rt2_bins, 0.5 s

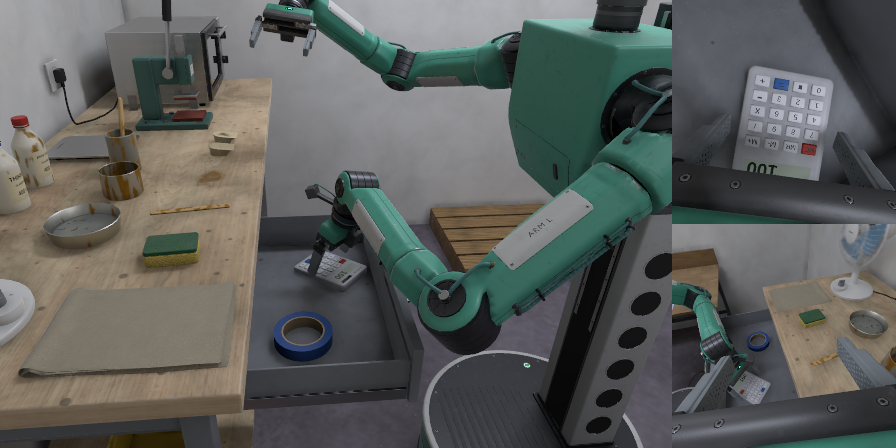R 638 -302 470, 23 88 -43, 97 -19 13, 110. L 544 -87 39, 26 -23 -94, -67 -74 0, 110. Camera 619 858 658, -8 -87 -49, -100 9 1

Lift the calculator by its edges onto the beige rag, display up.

0 128 128 128 128 128 128 0 129 127 120 126 128 128 0
